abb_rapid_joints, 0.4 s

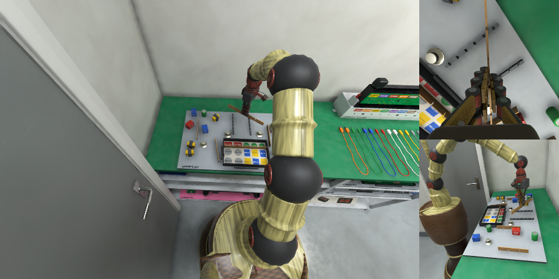R joints 13 31 22 76 0 51 -56, 689 -150 976, 0 0 -100, 68 -73 0, 2. Torso joints 254. Base. Camera 49 178 1732, 53 -9 -84, -16 -99 0
MoveAbsJ [12.9,30.6,22.0,75.5,-0.1,51.3,-55.9], vmax, fine, tool0;
g_MoveTo 2.2;
Set_torso [253.8];
Set_base [0.0,0.0,0.0];

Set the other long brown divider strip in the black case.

MoveAbsJ [13.0,20.6,26.6,87.4,0.2,45.6,-11.5], vmax, fine, tool0;
g_MoveTo 0.0;
Set_base [0.0,-0.1,0.0];
